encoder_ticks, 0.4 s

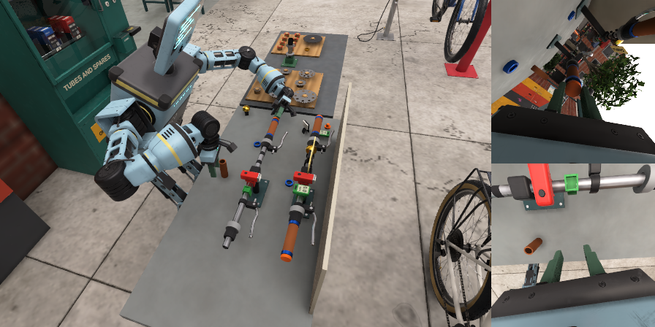R joints 135 63 -89 118 -76 100 47, 430 -299 222, 1 0 -100, 16 -99 0, 40. L joints 104 51 -102 80 9 62 2, 548 166 129, 1 -100 1, 50 1 86, 29. Torso joints 388. Base. Camera 804 -928 987, -26 65 -72, 95 31 -6
3581,2763,1034,3394,1181,3183,2586,40,3232,2628,889,2957,2154,2750,2073,29,388,0,0,2048

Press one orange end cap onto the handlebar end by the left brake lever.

3580,2765,1034,3393,1181,3183,2583,40,3230,2613,893,2964,2153,2732,2074,0,388,0,0,2049
